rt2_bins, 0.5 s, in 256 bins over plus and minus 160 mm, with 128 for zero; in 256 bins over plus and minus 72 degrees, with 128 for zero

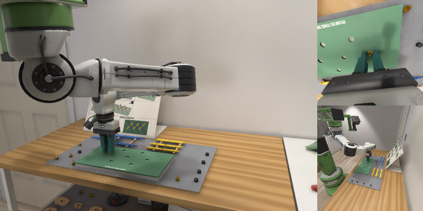R 663 116 46, 0 0 -100, -8 100 0, 20. Base. Camera -76 -484 461, 87 43 -25, 44 -90 -4

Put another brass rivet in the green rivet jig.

0 110 185 148 128 128 128 202 128 128 128
